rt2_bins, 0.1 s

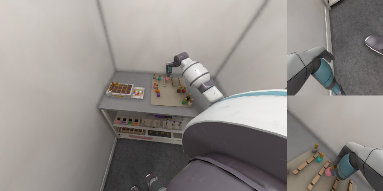R 658 -676 956, 0 -1 -100, 92 -40 0, 0, tips 21 43 153, 24 73 155, 9 54 84. L 78 366 272, -48 25 -84, -86 9 51, 119, tips 22 14 152, 30 -130 154, 6 -130 154. Base. Head -32 49. Camera 102 -41 1541, 56 -35 -75, -52 -85 0

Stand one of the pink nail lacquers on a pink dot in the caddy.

0 133 146 133 128 128 131 255 128 128 128 128 128 128 128 128 127 128 128 128 128 128 128 0 128 128 128 128 128 128 128 128 128 128 128 128 128 128
